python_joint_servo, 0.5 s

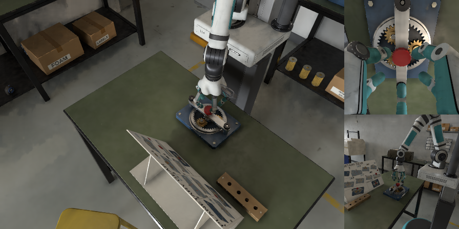R joints -32 15 138 1 27 84, 354 185 999, 0 0 -100, 60 -80 -1, 62, tips 0 -40 146, 37 -12 146, 23 31 146, -23 31 146, -37 -12 146. Torso joints 795. Base. Camera 900 599 1839, -38 -45 -81, -74 67 -3
arm.servo_j([-0.554, 0.256, 2.414, 0.014, 0.469, 1.470])
arm.gripper.move(0.062)
arm.move_thumb(0.000, -0.040, 0.146)
arm.move_index(0.037, -0.012, 0.146)
arm.move_middle(0.023, 0.031, 0.146)
arm.move_ring(-0.023, 0.031, 0.146)
arm.move_little(-0.037, -0.012, 0.146)
torso.move(0.795)
base.move(0.000, 0.000, 0.000)

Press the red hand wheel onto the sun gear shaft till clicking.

arm.servo_j([-0.555, 0.126, 2.404, 0.010, 0.613, 1.475])
arm.gripper.move(0.070)
arm.move_thumb(0.000, -0.043, 0.146)
arm.move_index(0.041, -0.013, 0.146)
arm.move_middle(0.025, 0.034, 0.147)
arm.move_ring(-0.025, 0.034, 0.147)
arm.move_little(-0.041, -0.013, 0.146)
